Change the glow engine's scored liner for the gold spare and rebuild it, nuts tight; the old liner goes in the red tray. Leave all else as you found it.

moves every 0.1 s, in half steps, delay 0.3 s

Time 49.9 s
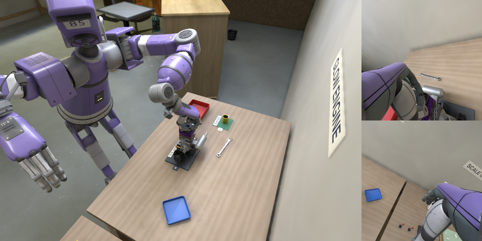C543 R419602324500600500579500438096t515488623i521606624m504606625r487607622e332577361 L505658408499600498408499460000t517465605i519445607m507455562r489457556e503592468

L500502500502436500500e470482456
L500502500502434500500
L500500498500436502500
L500502498500438502500
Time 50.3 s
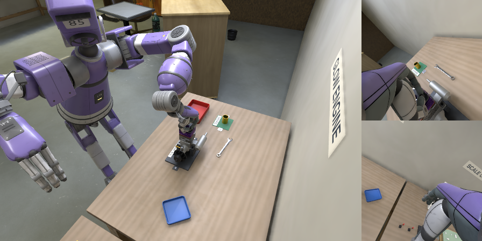C543 R419602324500600500579500438096t515488623i521606624m504606625r487607622e332577362 L505658408500600499436499423000t517465605i519445607m507455562r489457556e497586459

Re500500500 L500502500500442502500e485504476
Re498500500 L498502500500452502500e470474472
L500500500500474502500t503494499
L500500500500490502500
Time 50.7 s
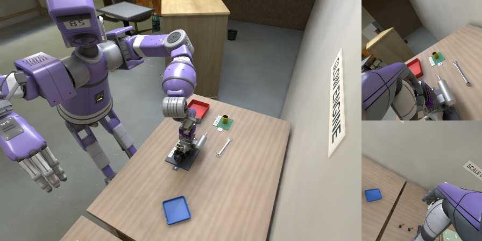C543 R419602324500600500579500438096t515488623i521606624m504606625r487607622e332577362 L505658408501600499474499403000t516465605i519445608m507455562r489457556e494589453

hold
hold
L502500500500500500500
hold
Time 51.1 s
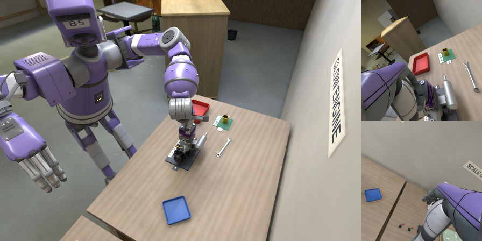C543 R419602324500600500579500438096t515488623i521606624m504606625r487607622e332577362 L505658408502600499486499401000t517464606i519445608m507455562r489457556e491586451

hold
hold
Lt501496498i501505496
L500502500501500504500t500499500i500502499
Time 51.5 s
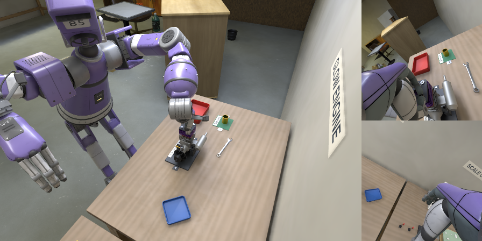C543 R419602324500600500579500438096t515488623i521606624m504606625r487607622e332577362 L505658408502600499486499401000t517464606i519445608m507455562r489457556e491586451

Lt500501500i500499500
L500502500501500504500t500502500i500498500
Lt501502501i500498500
Lt501503500i500497500
Lt500503501
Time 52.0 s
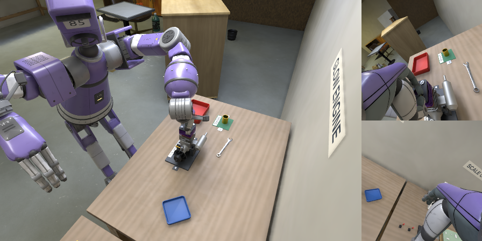C543 R419602324500600500579500438096t515488623i521606624m504606625r487607622e332577362 L505658408502600499486499401001t516465606i518444608m507455562r489457556e491586451

Lt500502500i499497500m500501502r500501502
Lt500499500m500501506r500501505
Lr501501505
L500500500500502502500m500500506r501501506
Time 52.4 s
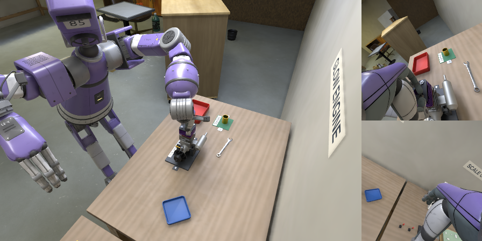C543 R419602324500600500579500438096t515488623i521606624m504606625r487607622e332577362 L505658408501600499486499401006t517469606i518440608m507455563r489458556e491586451

L502498500500506500500m500500506r500501505
L504498499500510500500m500500502r500501504
L504498497500508500500i500500499m499500502
Lm499500502r500500501
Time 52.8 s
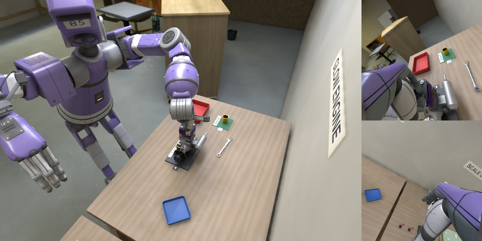C543 R419602324500600500579500438096t515488623i521606624m504606625r487607622e332577362 L505658408500600499484499401005t517467606i518439608m507456571r490459563e492586451

Lm500500502
Lm500500502
Lt500497500i500503500
L500500502t500495500i500505500
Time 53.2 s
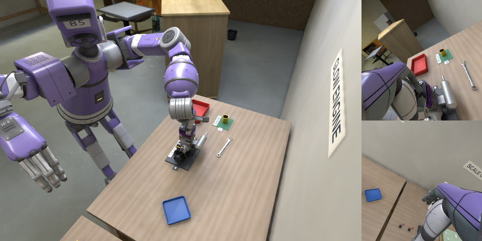C543 R419602324500600500579500438096t515488623i521606624m504606625r487607622e332577362 L505658407500600499481499402005t517467606i518439608m506456573r490460566e491586451

L499500504502500500500
Lt501500500i501505500
L500500502t501502500i501505500
Li500501500
Lt500498498i500501498m500500499
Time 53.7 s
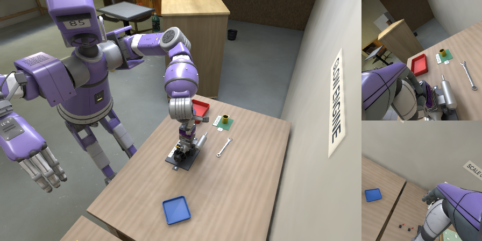C543 R419602324500600500579500438096t515488623i521606624m504606625r487607622e332577362 L505658408500600500481500402000t517465607i518443608m506456574r490460566e491586451

L500500500t500495498i500502498m500500497r500500497
L500496500t500496498
L500490500t500495498i501504498m500500497r500500497
L500486500i501505498m500500497r500500497
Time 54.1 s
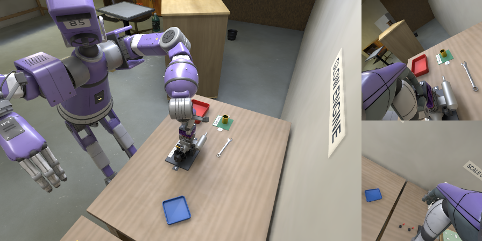C543 R419602324500600500579500438096t515488623i521606624m504606625r487607622e332577362 L505658408500600500481500402000t518466606i519445607m506456574r490460566e491586451

L502478500500502500500t500494497i501506497m500500497
L506474503500508500500t501493497m500500497r500500497e497480506
L517480510500520500500i501506497m500500497r500499497e502478516
L531492518500534500500m500500497e509480525
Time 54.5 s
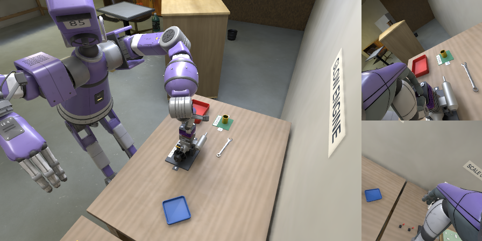C543 R419602324500600500579500438096t515488623i521606624m504606625r487607622e332577362 L505656408500600500481500402000t518466606i519445608m506456570r490460561e491584452

L548498530500552500500e520478546
L564500538500568500500m500500497r500499498e527474567
L577502544500584500500e536480590
L583508549500596500500e550504618
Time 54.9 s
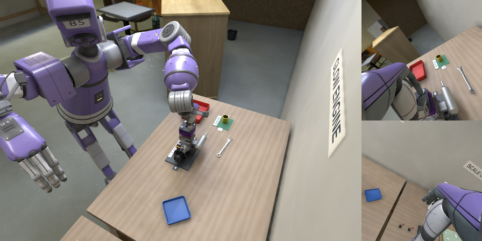C543 R419602324500600500579500438096t515488623i521606624m504606625r487607622e332577362 L510652411500600500463500407000t518465607i519445608m506456566r490459558e493580458

L575520544500598500500m500499499r500499499e552528628
L566534538500600500500e546546631
L552554529500600500500e534556620
L539570521498598500500e526572616
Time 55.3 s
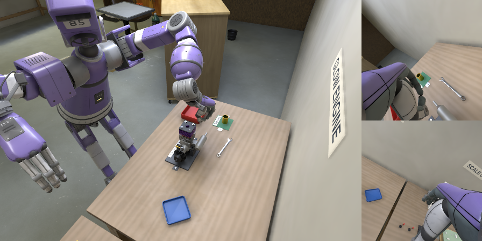C543 R419602324500600500579500438096t515488623i521606624m504606625r487607622e332577362 L526653420500600500416500446000t518465607i519445608m506456563r490458556e502580480

L526590517498600500500e518578601
Re502502498 L520600513498600500500e508582586
L515598510498594500500e501568566
L513586508498582500500e499556538
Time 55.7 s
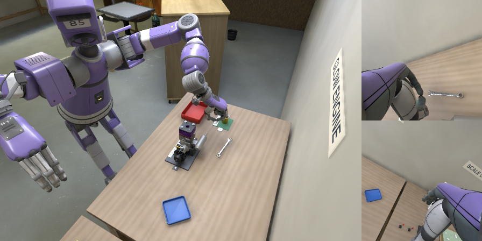C543 R419602324500600500579500438096t515488623i521606624m504606625r487607622e332577362 L536666426499600501401499516001t518465607i519445608m506455563r490457556e508593503

L509574507498564500500e499546522
L508560503498546500500
L504548501498524500500
L502540500498510500500
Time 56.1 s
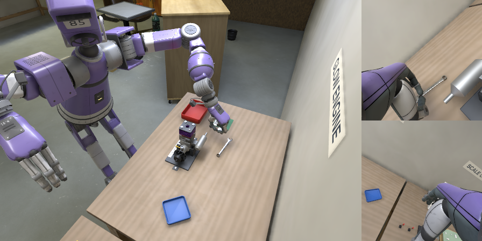C543 R419602324500600500579500438096t515488623i521606624m504606625r487607622e332577361 L539685428500600501431499572001t518465607i519445608m506455563r490457556e508606512

L500534500
L500526500
L500514500
hold
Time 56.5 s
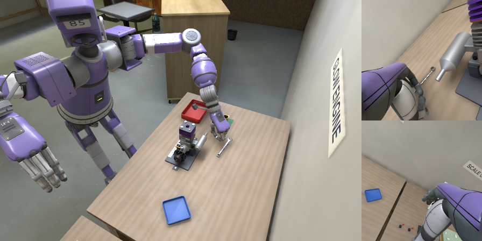C543 R419602324500600500579500438096t515488623i521606624m504606625r487607622e332577361 L540694428500600500444500583001t518465607i519445608m506455563r490457556e509610511

hold
hold
L500502502
L500506502
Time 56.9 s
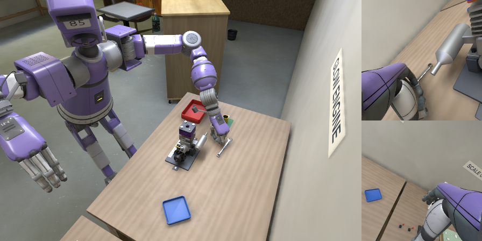C543 R419602324500600500579500438096t515488623i521606624m504606625r487607622e332577361 L540697428500600500444500583001t518465607i519445608m506455563r490457556e509611510

L500506500
L500504498
L500504500
L500504500
L500504500
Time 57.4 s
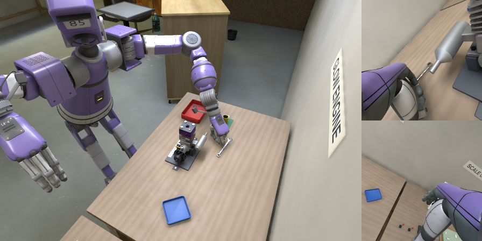C543 R419602324500600500579500438096t515488623i521606624m504606625r487607622e332577361 L540698428500600500444500583001t518465607i519445608m506455563r490457556e509612510

hold
L500504500
hold
L500500500
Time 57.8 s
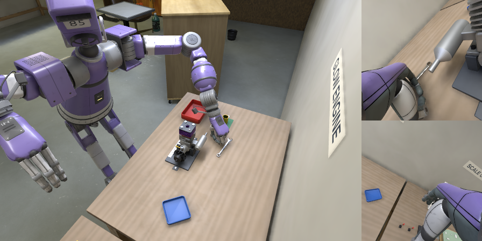C543 R419602324500600500579500438096t515488623i521606624m504606625r487607622e332577361 L540699428500600500444500583001t518465607i519445608m506455563r490457556e509612510

hold
hold
hold
hold
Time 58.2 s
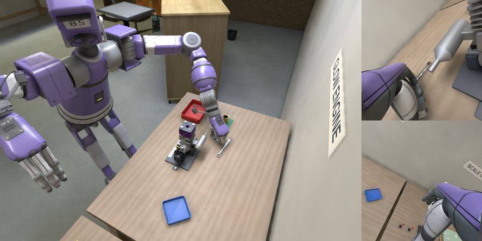C543 R419602324500600500579500438096t515488623i521606624m504606625r487607622e332577361 L540699428500600500444500583001t518465607i519445608m506455563r490457556e509612510

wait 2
Lt500497499i500503499
Lt500501500i500499500
hold
Lt500502500i500498500
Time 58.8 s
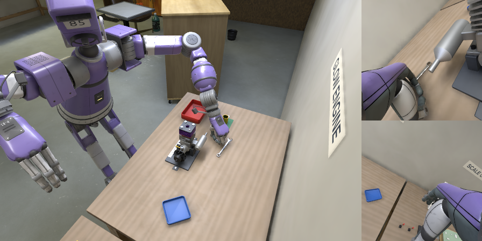C543 R419602324500600500579500438096t515488623i521606624m504606625r487607622e332577361 L540699428500600500444500583001t518466607i519445608m506455563r490457556e509612510

Lt500503500i500497500m500500501
Lt500504500i499493500m500501505r500502505
Lt500502500m500502507r500503506
Lm500501507r500502508
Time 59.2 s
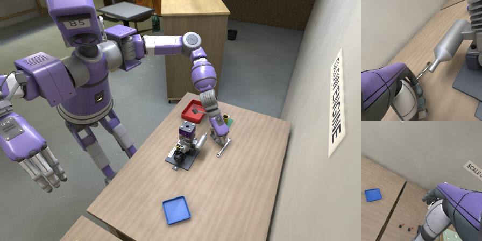C543 R419602324500600500579500438096t515488623i521606624m504606625r487607622e332577361 L540699428500600500444500583004t518467606i519443608m506455563r490457556e509612510

Lm500500506
Lr500500504
L500492500
L500478500m500500501
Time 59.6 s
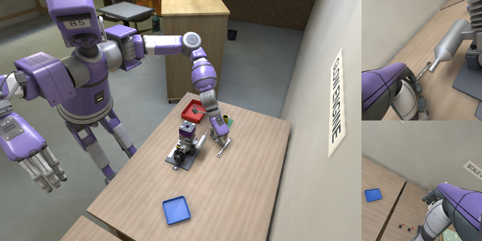C543 R419602324500600500579500438096t515488623i521606624m504606625r487607622e332577361 L540699428500600500444500583008t518469606i518437608m506457571r490460564e509612510

L500466500500508498500m500500501
L498462500500520498500e498482512
L494462501502536500500e498486512
L496458499502548500500e498496512
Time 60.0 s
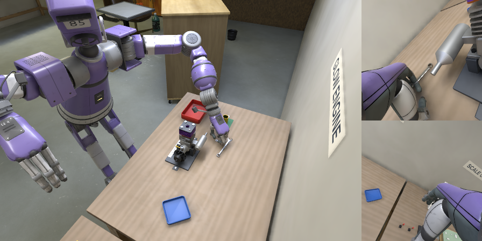C543 R419602324500600500579500438096t515488623i521606624m504606625r487607622e332577361 L540695428500600500445500584008t518469606i518437608m506457573r490460566e509610511

L496454499500556500500e496512517
L494448499500564502500e497530510
L490444497500574502500e500536498
L490436497498582500500
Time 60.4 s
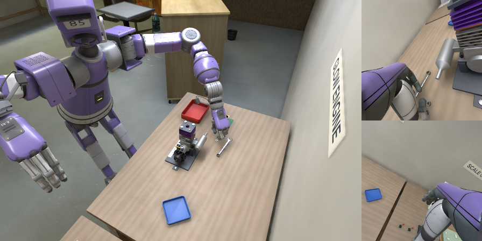C543 R419602324500600500579500438096t515488623i521606624m504606625r487607622e332577361 L539686428501600501474500597008t518469606i518437608m506457574r490460566e508609514

L490426497500596500500
L487418496500604500500
L483420494500608500500
L477430493500608500500e504472393
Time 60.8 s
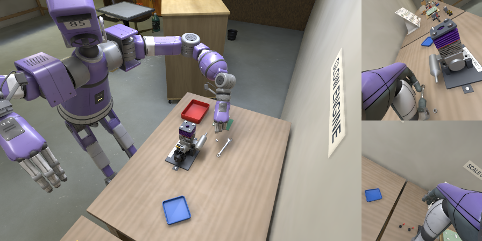C543 R419602324500600500579500438096t515488623i521606624m504606625r487607622e332577362 L537672428501600500532500595008t518469606i518437608m506457574r490460566e509614510

L464440491502610500500e499464385
L452454488504610499500e490466394
L442474488504608497500e486478415
L431484485502608498500e486482429
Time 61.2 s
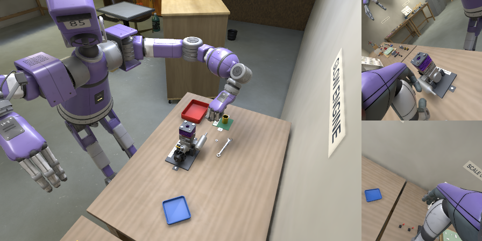C543 R419602324500600500579500438096t515488623i521606624m504606625r487607622e332577362 L532657426500600498590501544008t518469606i518437608m506457574r490460566e510609490

L421494482502608498500e486472439
L419500481504606497500e481454446
L425500484502598498500e481452452
L432500487502588500500e480458460
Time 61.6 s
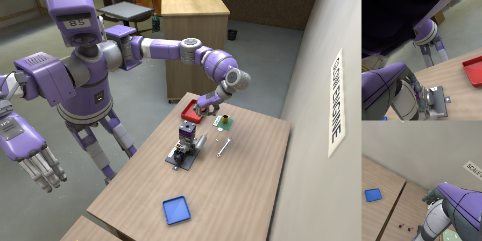C543 R419602324500600500579500438096t515488623i521606624m504606625r487607622e332577361 L518653423500600498595500468008t518469606i518437608m506457574r490460566e507604475

L448500491502566502500e484472470
L463506493500548500500e487474476
L479516495500526500500e490482483
L492524497500512500500
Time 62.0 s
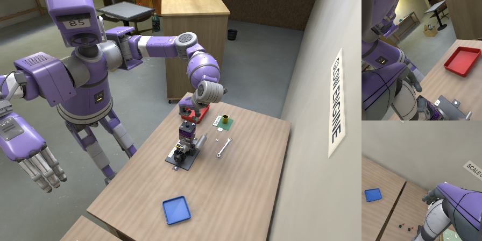C543 R419602324500600500579500438096t515488623i521606624m504606625r487607622e332577361 L504653420500600500558500419008t518469606i518437608m506457574r490460566e503595467

L498524498
L500520500
L500510500
hold
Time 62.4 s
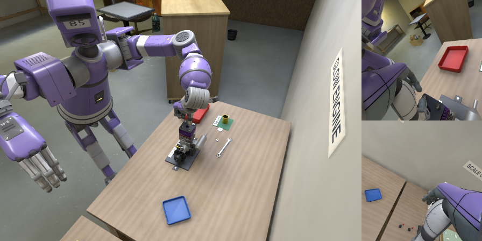C543 R419602324500600500579500438096t515488623i521606624m504606625r487607622e332577362 L501657419500600500546500411008t518469606i518437608m506457574r490460566e502594465

hold
L500502500500498500500t500496500i501505500
L500502502t500495500
L500502502500496500500i501506500
Li500505500
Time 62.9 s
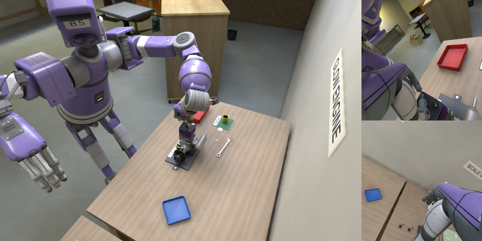C543 R419602324500600500579500438096t515488623i521606624m504606625r487607622e332577362 L501659419500600500547500412007t518469606i518438608m506457574r490460566e502595465

L500500500t500503500i500505500
L500500500500496500500i500501499
L500500498500484500500t501498498i501503497m500500499r500500499
L500500498500468502500m500500497r500500498
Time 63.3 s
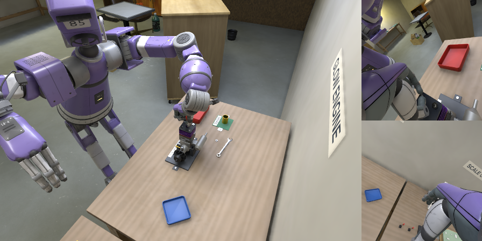C543 R419602324500600500579500438096t515488623i521606624m504606625r487607622e332577361 L501659420500600500549500413000t518466607i518444608m506457574r490460566e502595465

L502500498500434500500t500496498i500504498r500500497e511506525
L503500495500402500500t500497499i501505498m500500497r500500497
L504502497500384500500t500496499i501506498m500500497r500500497e523504567
L506502497500382500500t500496498i501507497m500500497e521496584
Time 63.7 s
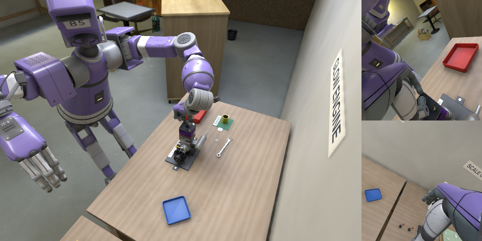C543 R419602324500600500579500438096t515488623i521606624m504606625r487607622e332577361 L501659419500600500569500428000t518465605i519444607m506457571r490460564e504596468

L506502499500382500500t500495498m500500497r500499498e517490599
L506502499498378500500i501508496m500500497r500499498
L506502501498380500500t501494497r500499498
L506502501500380500500t501493497i502509495m500499498r500499498
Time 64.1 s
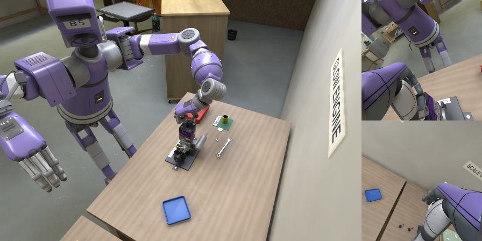C543 R419602324500600500579500438096t515488623i521606624m504606625r487607622e332577361 L501659419501600500600499504000t518465606i519444608m507456568r490459561e508596484

L506502501500388500500t501493496m500499498r500499498
L506502503498392500500i502510494m500499498r500499498e482460575
L505502503496412501500r500499498
L503502504498430500500m500500499
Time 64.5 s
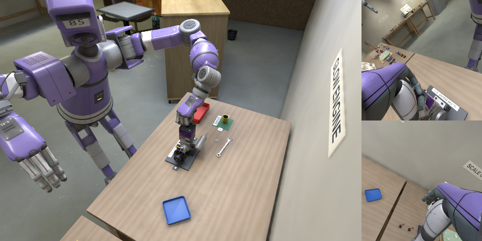C543 R419602324500600500579500438096t515488623i521606624m504606625r487607622e332577361 L502659419501600501556499583000t518465606i519444608m507455565r490458558e508593505

L503502504500442500500e478436501
L503502504500446500500
L501502504500448500500e477442483
L501504504500450500500e489476493
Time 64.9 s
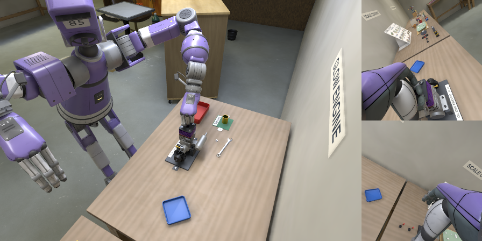C543 R419602324500600500579500438096t515488623i521606624m504606625r487607622e332577361 L502659419501600500514500599000t518465605i519444608m507455563r490457556e504581510

L499504504500450500500e503510506
L499504504500448500500e514534512
L501502504500448500500e519548507
L499504504502432500500e525560493
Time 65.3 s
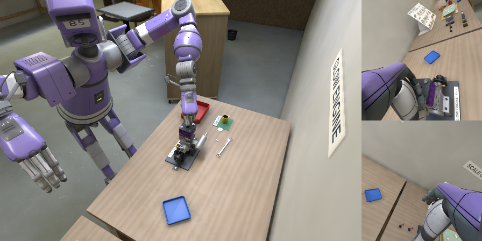C543 R419602324500600500579500438096t515488623i521606624m504606625r487607622e332577361 L502659419500600500476500597000t518465605i519444608m507455563r490457556e501575509

L499504504502406500500
L499504504500388500500
L499502504500380498500
L498502502502380498500e494492380
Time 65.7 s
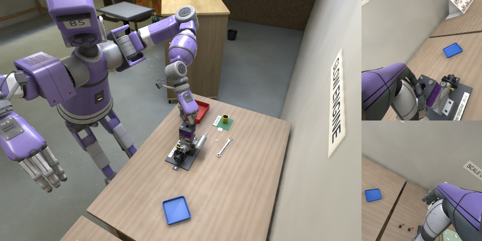C543 R419602324500600500579500438096t515488623i521606624m504606625r487607622e332577361 L502659420500600500432499574000t518465605i519444608m507455563r490457556e505584506

L496504503502382500500e486494385
L496504501502380500500e477492388
L496504501502382500500
L498504498502382500500e479514420
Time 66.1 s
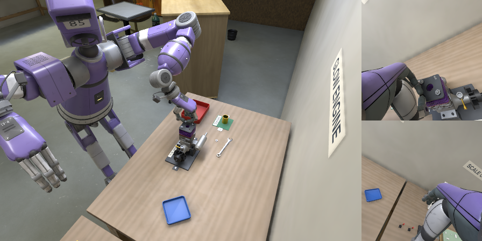C543 R419602324500600500579500438096t515488623i521606624m504606625r487607622e332577362 L502659420500600500400500496000t518465606i519445608m507455563r490457556e504583484

L498504498502382500500e475502433
L498502498502410500500
L500502498502456500500
hold
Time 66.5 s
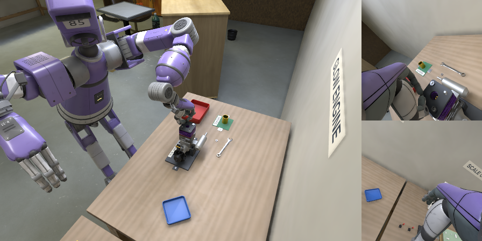C543 R419602324500600500579500438096t515488623i521606624m504606625r487607622e332577361 L501659420500600500437500422000t518465605i519444608m507455563r490457556e500583467

hold
Lt500493497i502509495
L502504498500502502500t500496499i501504498
L502502498500504502500t500501500i499500500
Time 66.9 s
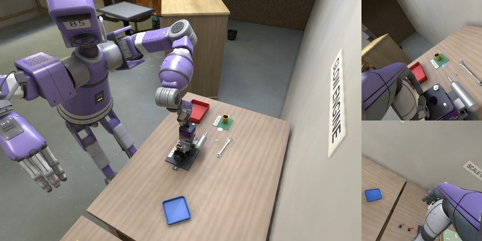C543 R419602324500600500579500438096t515488623i521606624m504606625r487607622e332577362 L501659420501600500454500411000t518465606i519444608m507455563r490457556e499584465

L500502498500512502500i499499500
L500502498500528502500t501502500i500498500
L500498500500562500500t500503500i499497500e501478522
L500496502500594500500t500502500i500498500
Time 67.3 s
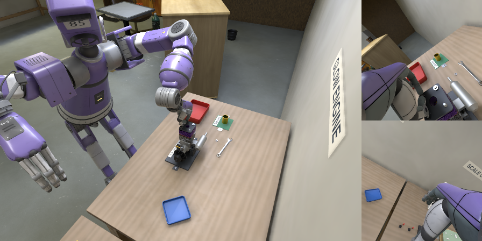C543 R419602324500600500579500438096t515488623i521606624m504606625r487607622e332577362 L501659420500600500450500413001t518466605i519444608m507455563r490457556e499584465

L500496502500612500500t500500501i500497500m500500501r500500501
L502500502500614500500m500501505r500502505e516482576
L504500501500616500500m500500506r500503506
L502500500500614500500m500500506r500502507
